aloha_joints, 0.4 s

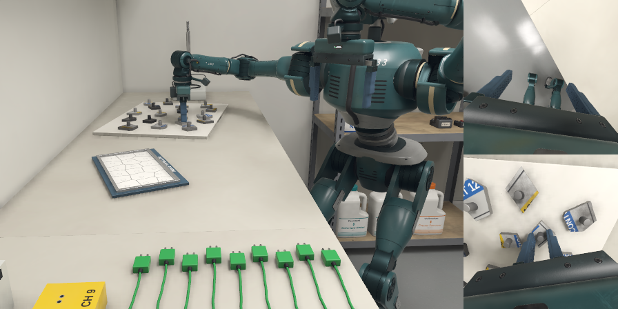R joints 111 107 -101 100 -94 100 -146, 278 -583 36, 0 0 -100, 64 77 0, 24. L joints 126 27 -105 81 -59 98 -128, 481 129 226, 0 0 -100, 0 -100 0, 110. Torso joints 245. Base. Camera 1292 534 391, -72 -62 -31, -66 75 0
[2.196, 0.468, -1.825, 1.408, -1.033, 1.706, -2.236, 1.00, 1.935, 1.863, -1.755, 1.752, -1.644, 1.748, -2.557, 0.22, 0.245, 0.000, 0.000, 0.000]

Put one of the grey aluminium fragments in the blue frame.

[2.196, 0.468, -1.825, 1.408, -1.033, 1.706, -2.236, 1.00, 1.934, 1.863, -1.757, 1.752, -1.644, 1.745, -2.556, 0.00, 0.245, 0.000, 0.000, 0.000]
